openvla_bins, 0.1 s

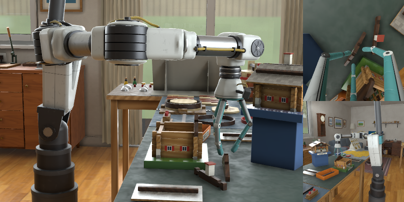R 218 136 1374, -1 99 16, -100 -2 9, 52, tips 0 -16 200, 35 20 199, -35 20 199. Base. Camera 425, 1 -99 -16

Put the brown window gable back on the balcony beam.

128 132 129 128 128 128 75 128 128 128 128 128 128 128 128 128 128 128 128
